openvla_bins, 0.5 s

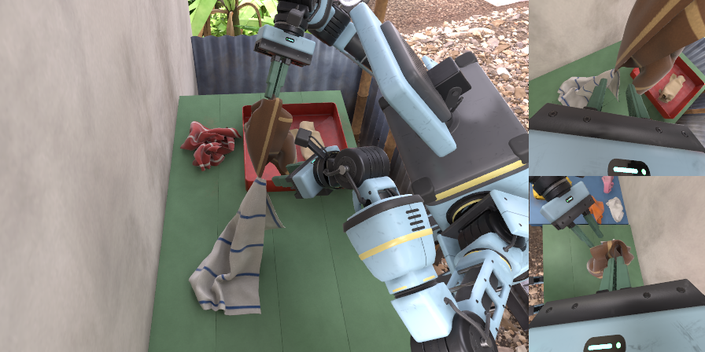R 16 -169 884, -26 96 6, -92 -22 -32, 3. L 44 -2 896, -57 6 82, 67 -55 50, 35. Base. Camera 974, 0 -68 -73

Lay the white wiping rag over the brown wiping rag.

128 128 128 128 128 128 0 121 135 139 128 129 128 81 128 128 128
